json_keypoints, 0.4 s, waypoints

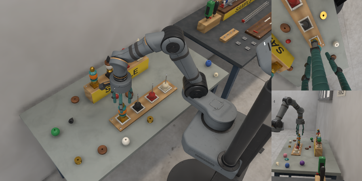R 497 161 996, 0 2 -100, -100 -7 0, 71. Base. Camera -16 763 2027, 38 -53 -76, -82 -58 0
{"arm": {"points": [497.4, 158.9, 1115.7, 542.6, 164.3, 995.7, 451.9, 157.9, 995.7]}, "base": [0.0, 0.0, 0.000]}

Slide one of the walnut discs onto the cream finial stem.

{"arm": {"points": [498.2, 157.7, 1132.2, 543.5, 163.3, 1012.2, 452.7, 156.4, 1012.2]}, "base": [0.0, -0.1, 0.000]}
